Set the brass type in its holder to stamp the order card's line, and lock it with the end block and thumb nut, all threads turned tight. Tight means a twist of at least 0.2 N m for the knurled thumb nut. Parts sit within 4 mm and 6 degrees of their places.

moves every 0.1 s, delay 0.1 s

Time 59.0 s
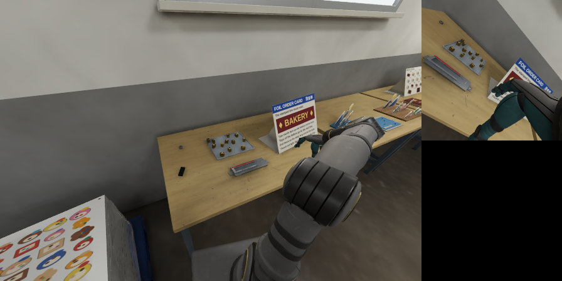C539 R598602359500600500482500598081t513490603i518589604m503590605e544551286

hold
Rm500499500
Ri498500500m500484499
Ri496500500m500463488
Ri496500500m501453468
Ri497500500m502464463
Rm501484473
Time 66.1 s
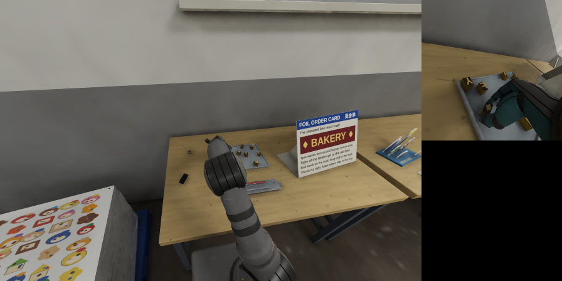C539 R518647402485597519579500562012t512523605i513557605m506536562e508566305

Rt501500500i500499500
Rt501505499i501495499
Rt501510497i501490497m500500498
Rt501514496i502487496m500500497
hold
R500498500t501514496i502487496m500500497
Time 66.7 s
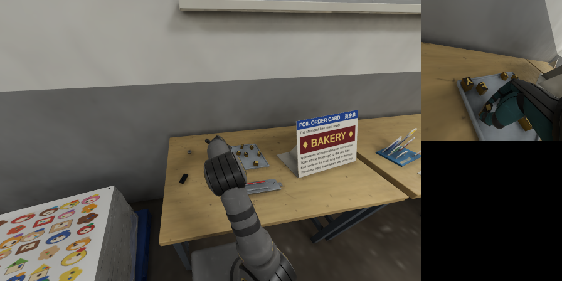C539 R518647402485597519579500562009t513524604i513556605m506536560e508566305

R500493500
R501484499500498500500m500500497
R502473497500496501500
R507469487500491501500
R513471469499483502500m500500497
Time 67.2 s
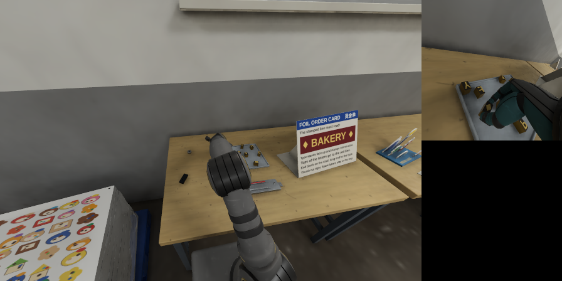C539 R518641401484597518577500564009t513524604i513556605m506536556e510564303

R518480453497474503500
R521490443496467503500
R522496443495464503500
R521498446496465502500m500501499
R520498450496466501500
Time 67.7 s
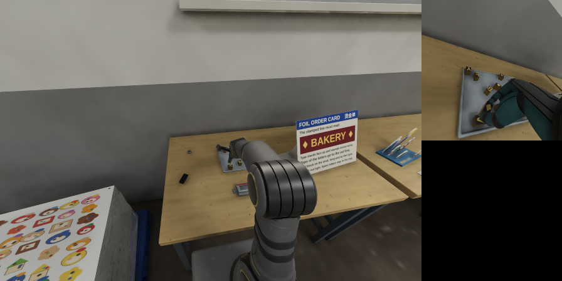C539 R526635380475597505543506590009t513524604i513556605m506536553e528551286

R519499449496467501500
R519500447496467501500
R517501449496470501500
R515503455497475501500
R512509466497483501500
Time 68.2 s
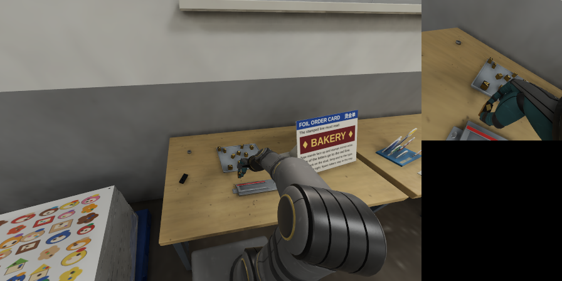C539 R534635357477597488497512599010t513524604i513556605m506537553e535548271

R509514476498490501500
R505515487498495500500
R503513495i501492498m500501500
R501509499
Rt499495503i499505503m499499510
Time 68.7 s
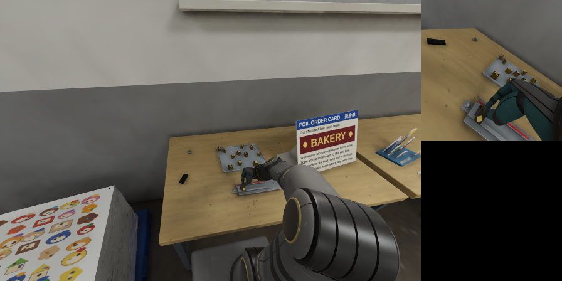C539 R538640348478596483484514598000t514535601i514545602m506538552e536548269

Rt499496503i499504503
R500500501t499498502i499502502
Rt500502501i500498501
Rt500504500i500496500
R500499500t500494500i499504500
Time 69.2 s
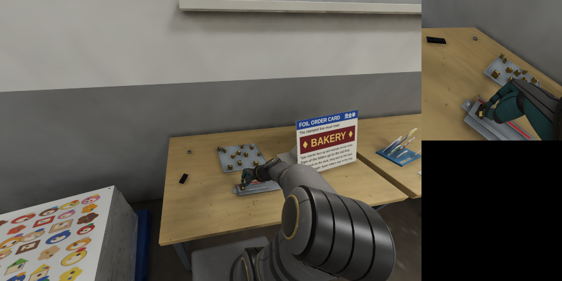C539 R538641348478596483484514598000t513533604i513548606m505536562e536548270

R500496500t500486500i499512500
R500494500500497499500t500485499i499513499
R499494501502489495500t500492500i500508500
R499495501504480491500i500502500
R498497500506473488500
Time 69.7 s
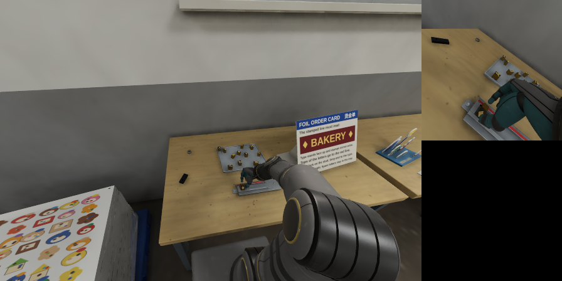C539 R537639348483597483478513597016t512520604i513559605m505536562e536548269

R498498499508470488500
R498498498509469488500
R498499498510469489500
R498499497511469490500
R498500497512470491500
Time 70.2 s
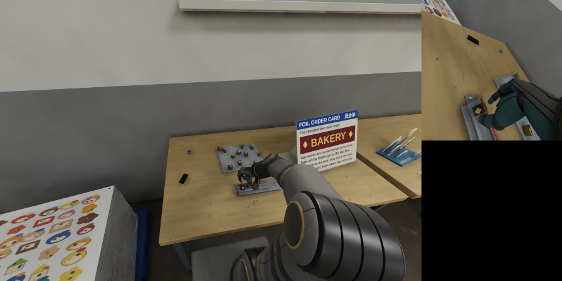C539 R537639348507600493439509579015t513520605i513558605m505536562e536548268

R498500497513470492500
R499500497514470493500
R499501497514469494500
R500501497514469495500
R500501497515469497500
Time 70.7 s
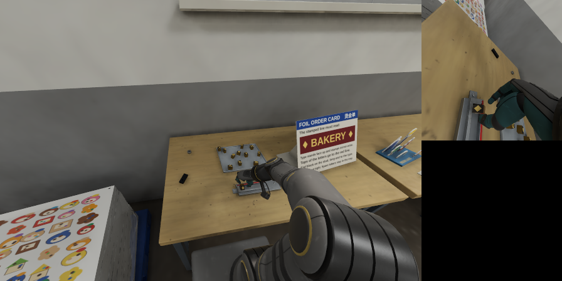C539 R537639347515597520410505544015t513520605i513558605m505536562e537548266

R501501498515469498500
R501502498515470500500
R502502498513473500500
R502502499510479501500
R501501499507486501500
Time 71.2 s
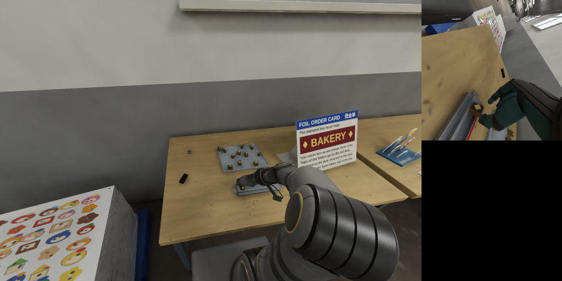C539 R537639346504590543400502505015t513520605i513558605m505536562e537548270

R501500500504492501500
hold
R501500501
hold
hold
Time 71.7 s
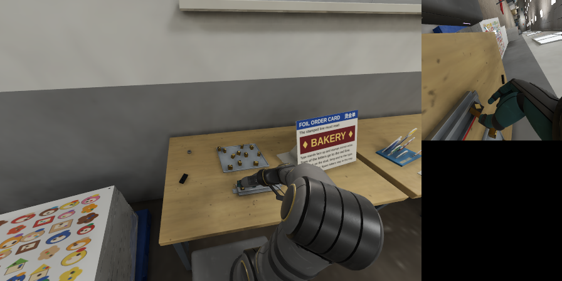C539 R537639346496587549400501491015t513520605i513558605m505536562e537548273

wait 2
R500502500
R501505500
R501510500
R501513500
R501513500
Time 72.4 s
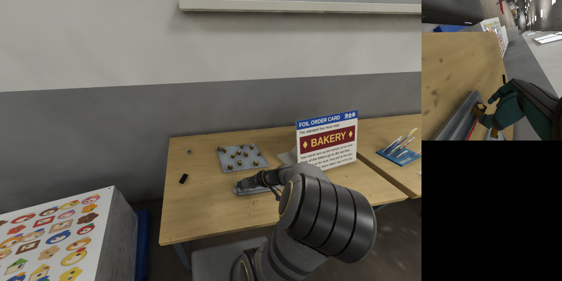C539 R537641346496587548400501491015t513520605i513558605m505536562e537548275

R501510500
hold
R500502500e503500500
hold
hold
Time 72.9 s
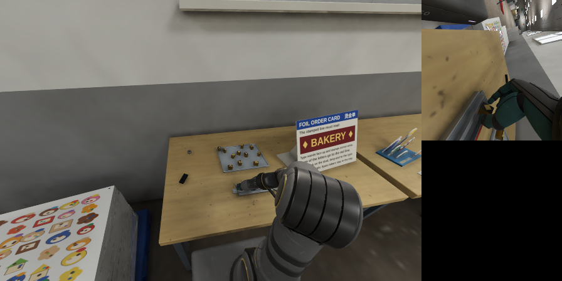C539 R537645346496587548400501491015t513520605i513558605m505536562e537549278

hold
hold
Rt500504500i500497500
Rt500506500i500495500
Rt500506500i500494500
Rt500505500i500494500
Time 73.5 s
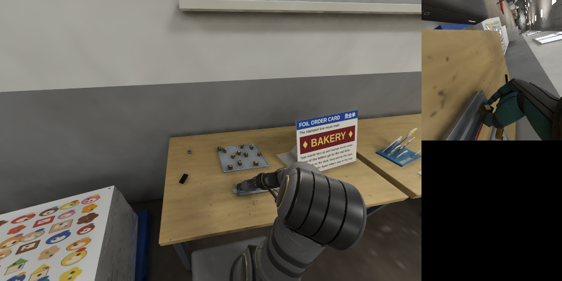C539 R537645346496587548400501491010t513524605i513555606m505536562e537549278

Rt500504500i500494500
Rt500504500i501494500
Rt500504499i501495499
Rt501512496i502488495m500500498
Rt502520492i503481491m500500497
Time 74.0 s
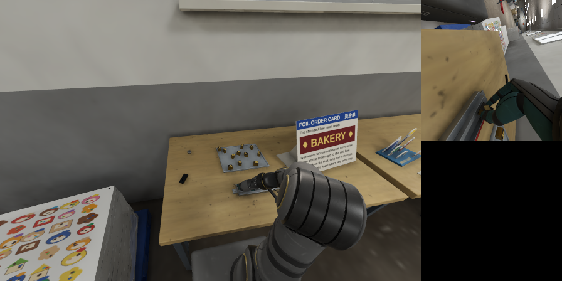C539 R537645346496587548400501491004t513527605i513551606m505536562e537549278

Rt503522491i504480490
Rt502522491i504479491m500500497
R500498501
R500497501498500500500m500500497
R500495502492499499500
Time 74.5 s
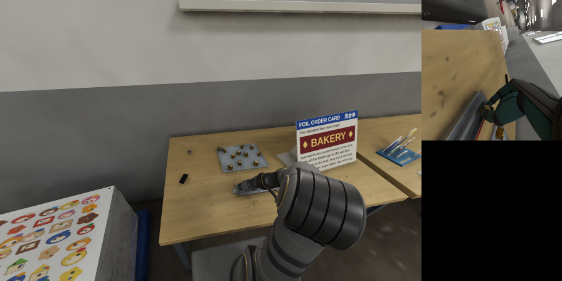C539 R537645346496587548400501492003t513528604i513550605m505537558e537549278

R500494503485498499500
R500493505479498498500m500500498
R500494505476498498500
R500495505475498497500
R500496505474498497500m500500498
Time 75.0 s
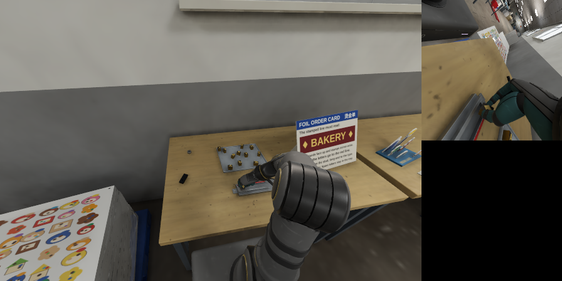C539 R537642346498597524401501489003t513529604i513550605m505537555e537550283

R500497505474498497500
R500497505475498497500
R499498506476498497500m500501498
R499498506478498497500
R500499505482498498500
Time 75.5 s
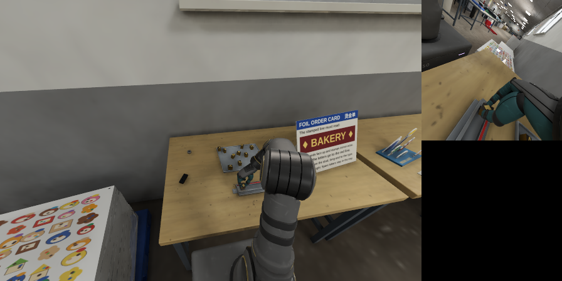C539 R537641347503599486401501486003t512529604i513550605m505538553e536555297

R500499503487499498500
R500499502493499499500
hold
hold
hold
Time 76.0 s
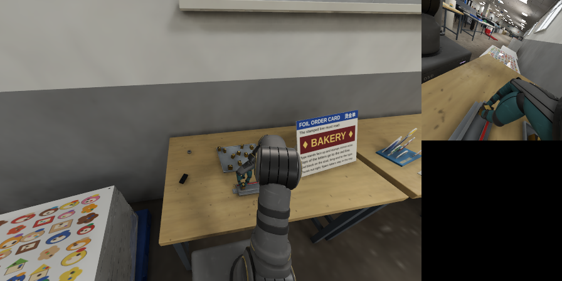C539 R537641348505596471401501484003t512529604i513550605m505538552e536559304

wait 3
R500501500499502500500
R499503500498504500500
R499504500
R499504500
R500504499
R500504499499500500500
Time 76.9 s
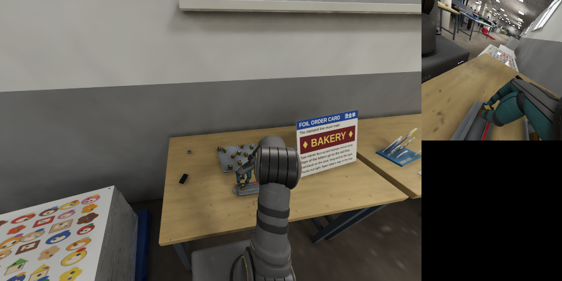C539 R537642348504595469401500487003t512529604i513550605m505538552e536560305

R500504500495500499500
R500505502491500498500
R499505504489500498500t504521492
R498505504490500498500
R498504502494500499500
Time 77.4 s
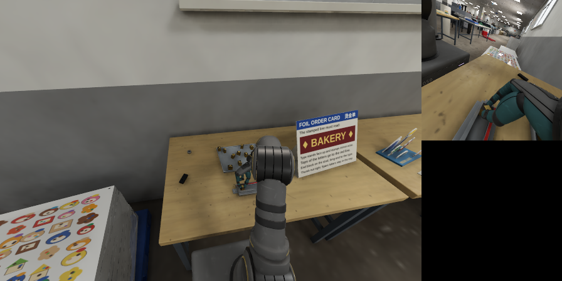C539 R537644348506591460401501487003t513528604i513550605m505538552e536563309

R498502501497500500500
R499501500
hold
hold
Rt502516494i503484494
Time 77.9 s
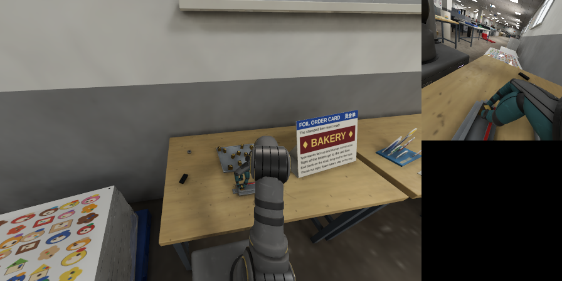C539 R536645348507590456401501487003t513528604i513550605m505538552e536565311

Rt501506498i501494498
Rt500499500i500501500
Rt500499500i499501500
R500500500t500498500i499502500
Rt500498500i499502500
Rt500495500i500505500m500500501
Rt500491500i500509500m500500502
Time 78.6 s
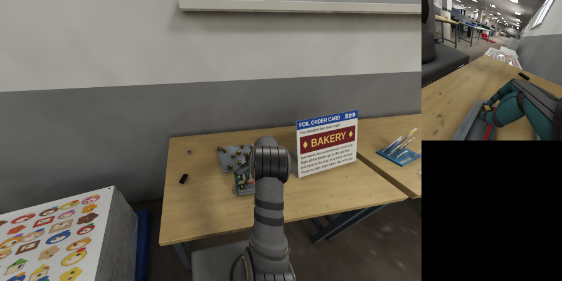C539 R536645348506590456401501487008t513525605i513553606m505538552e536565311

Rm500499506
Rt500495500m500498507
Rm500499506
Rm500500504
Rm500500502
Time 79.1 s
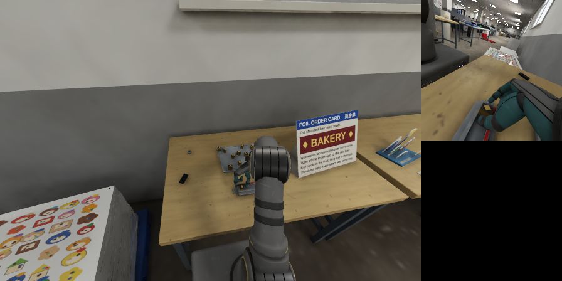C539 R536645348506590456401501487019t513517605i513562606m505536559e536565311

Rm500500502
R500498500
R500491500
R499483504501502500500
R495479520503510500500
R489480538506519500500
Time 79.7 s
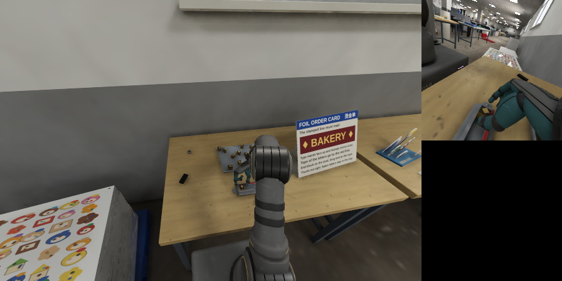C539 R536642349506590457401501489020t513516605i513562606m505536562e536564310

R485487551508527500500
R483494556510532500500
R483498555511535498500
R484499553511536497500
R484499550511537496500
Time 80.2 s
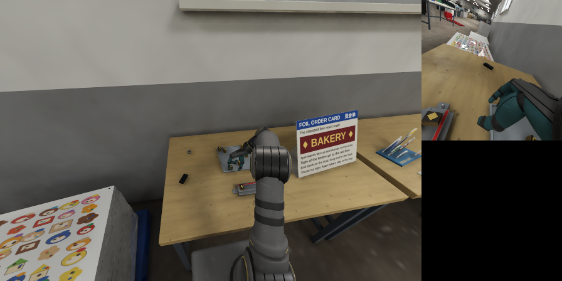C539 R528638371491595469405501531020t513516605i513562606m505536562e536565311

R484499549510537495500
R484499549510537494500
R484499549509537493500
R483499551508537491500
R482500553507536490500
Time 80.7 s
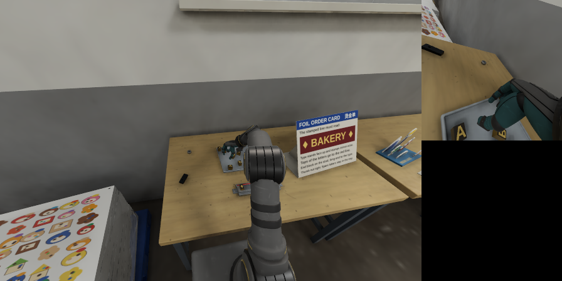C539 R521637393488599489436501577020t513516605i513562606m505536562e531563309

R482501553506532491500
R483502550506527492500
R485504542504521494500
R488507533503516495500
R492510521502510497500
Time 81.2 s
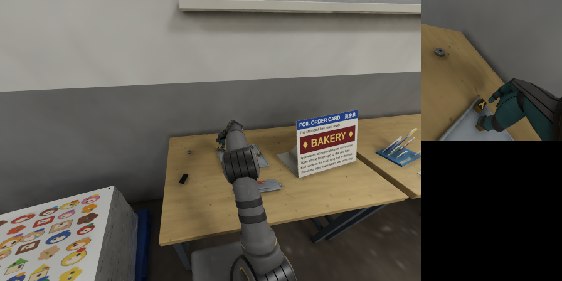C539 R514638413497600498471501596020t513516605i513562606m505536562e519570315

R496511512e489514507
R499508505
hold
hold
hold
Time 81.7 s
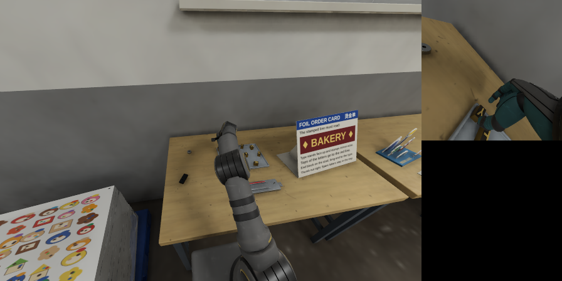C539 R512642419499600500480500598020t513516605i513562606m505536562e515576318

hold
R500502499500499499500
R500504498
R500508498500499499500
R501510498
R501511499
R501510500
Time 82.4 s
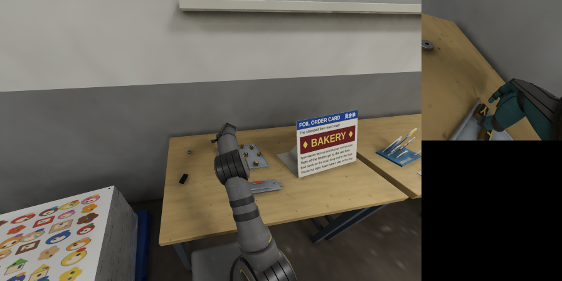C539 R512644418500600500479500598020t513516605i513562606m505536562e514576318

R501507500
R500505500
R500502500
hold
hold
